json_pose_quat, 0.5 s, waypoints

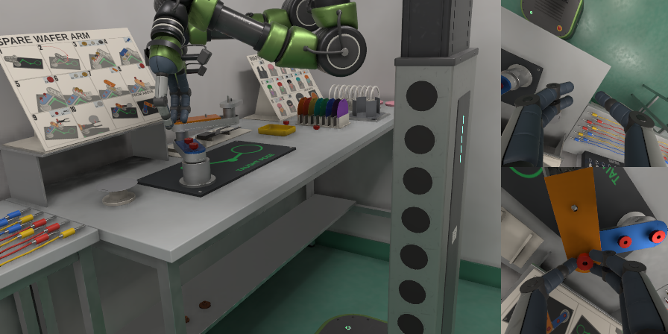R 531 162 163, -1 1 -100, -76 65 1, 15, tips 0 -18 145, 12 15 146, -12 14 146. L 262 461 229, 0 -1 -100, -37 93 -1, 31, tips 0 25 145, 12 -24 146, -12 -24 146. Base. Camera -381 1113 403, 55 -78 -30, -82 -57 -6
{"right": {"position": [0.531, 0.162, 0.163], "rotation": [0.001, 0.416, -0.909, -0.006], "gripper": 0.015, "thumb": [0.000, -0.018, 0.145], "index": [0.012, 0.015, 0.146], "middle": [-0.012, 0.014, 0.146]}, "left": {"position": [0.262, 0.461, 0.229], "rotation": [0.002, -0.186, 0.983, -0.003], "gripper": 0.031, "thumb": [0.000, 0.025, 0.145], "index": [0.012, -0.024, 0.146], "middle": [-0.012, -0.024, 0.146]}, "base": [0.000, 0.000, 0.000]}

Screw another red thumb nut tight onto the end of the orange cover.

{"right": {"position": [0.530, 0.160, 0.163], "rotation": [0.003, -0.038, -0.999, 0.005], "gripper": 0.001, "thumb": [0.000, -0.009, 0.142], "index": [0.012, 0.008, 0.144], "middle": [-0.012, 0.008, 0.144]}, "left": {"position": [0.262, 0.462, 0.229], "rotation": [0.002, -0.184, 0.983, -0.004], "thumb": [0.000, 0.025, 0.146], "middle": [-0.012, -0.025, 0.146]}}
